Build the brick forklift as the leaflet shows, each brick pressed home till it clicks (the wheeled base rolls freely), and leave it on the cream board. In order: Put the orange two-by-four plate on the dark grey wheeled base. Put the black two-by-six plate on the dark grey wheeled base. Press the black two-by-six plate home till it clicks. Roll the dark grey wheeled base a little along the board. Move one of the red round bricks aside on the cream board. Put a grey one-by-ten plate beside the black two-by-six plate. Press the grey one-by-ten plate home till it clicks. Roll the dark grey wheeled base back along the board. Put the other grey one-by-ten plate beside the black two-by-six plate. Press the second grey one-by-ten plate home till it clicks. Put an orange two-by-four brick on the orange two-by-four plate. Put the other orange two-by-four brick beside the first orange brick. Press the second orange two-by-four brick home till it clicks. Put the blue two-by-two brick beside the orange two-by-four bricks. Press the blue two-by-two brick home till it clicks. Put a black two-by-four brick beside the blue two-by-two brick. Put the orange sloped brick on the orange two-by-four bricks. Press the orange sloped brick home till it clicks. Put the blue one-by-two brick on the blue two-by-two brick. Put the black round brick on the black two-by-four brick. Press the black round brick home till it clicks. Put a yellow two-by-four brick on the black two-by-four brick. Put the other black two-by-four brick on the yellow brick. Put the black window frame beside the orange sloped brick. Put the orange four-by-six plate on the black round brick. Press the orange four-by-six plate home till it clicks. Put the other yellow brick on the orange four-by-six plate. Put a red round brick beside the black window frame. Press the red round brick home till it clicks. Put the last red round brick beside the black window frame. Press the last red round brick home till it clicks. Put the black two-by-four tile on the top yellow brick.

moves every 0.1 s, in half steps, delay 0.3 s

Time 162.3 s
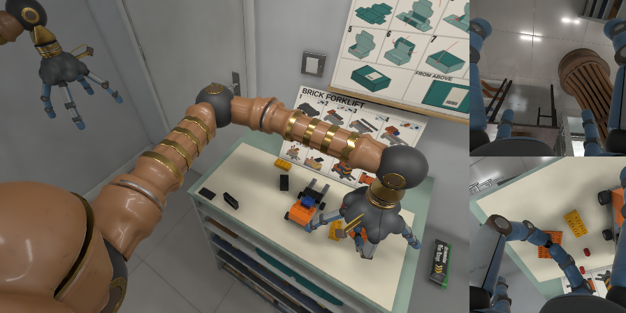C546 R566660326501600500518500598011t500485663i626500672m500516663r365500667e472586378 L364606421500600500596500528196t500610679i610500679m500390679r390500679e298555341

R454498587502482501500
R462500566502484501500
R477504541502490501500
R488508519502496501500
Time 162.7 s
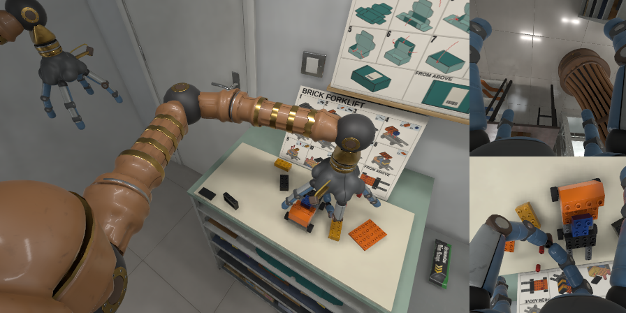C546 R554660351501600500501500600011t500485663i626500672m500516663r365500667e453586381 L364606421500600500596500528196t500610679i610500679m500390679r390500679e298555341

hold
R499500498
hold
hold
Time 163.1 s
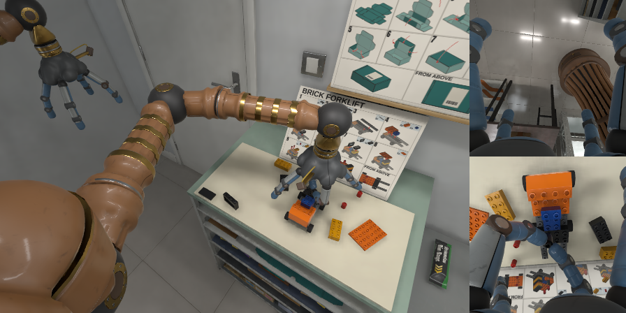C546 R550661359500600500494500600011t500485663i626500672m500516663r365500667e449586382 L364606421500600500596500528196t500610679i610500679m500390679r390500679e298555341

hold
hold
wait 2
R499510496502500501500
R502520494
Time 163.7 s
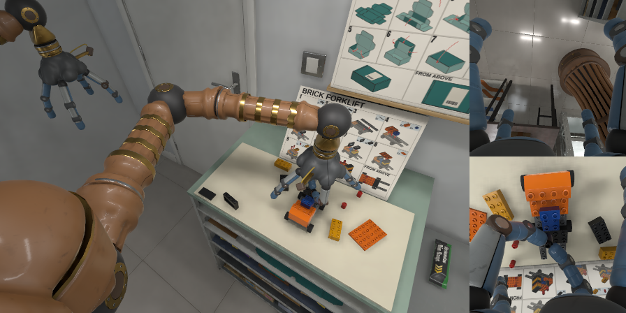C546 R550661359500600501494499600011t500485663i626500672m500516663r365500667e449586382 L364606421500600500596500528196t500610679i610500679m500390679r390500679e298555341

R501522496502500501500
R499518498
R499512498502500501500
R499506498
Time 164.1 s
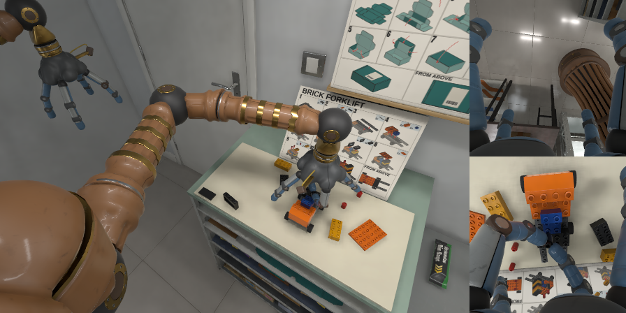C546 R550666359499600502494498600011t500485663i626500672m500516663r365500667e450588382 L364606421500600500596500528196t500610679i610500679m500390679r390500679e298555341

hold
hold
hold
R499498498
